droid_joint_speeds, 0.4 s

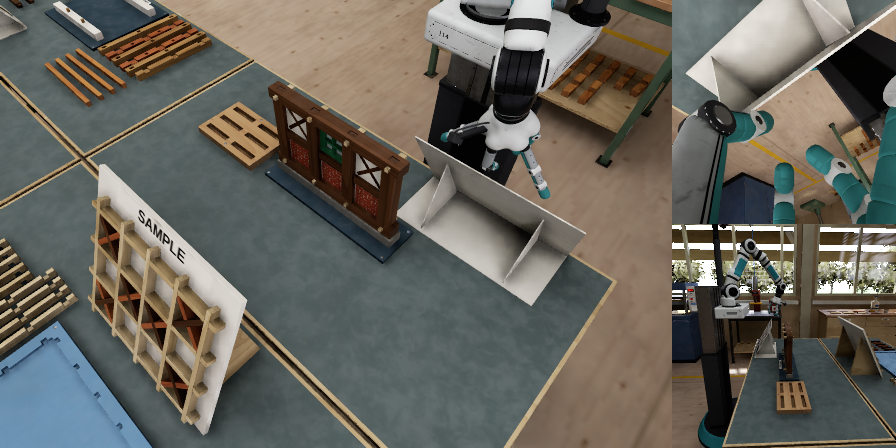R joints -31 20 118 12 59 -156, 365 241 354, -34 1 -94, -94 1 34, 40, tips 0 -28 147, 112 -37 129, 16 23 146, -16 23 147, -113 -37 129. Torso joints 884. Base. Camera 1068 437 1007, -43 -40 -81, -68 74 -1

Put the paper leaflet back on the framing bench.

[0.00, -0.03, 0.00, 0.00, 0.03, 0.01, 0.74, 0.000, 0.000, 0.000, 0.000, 0.000, 0.000, 0.000, 0.000, 0.000, 0.000, 0.000, 0.000, 0.000, 0.000, 0.000, 0.000, 0.000, 0.000, 0.000]
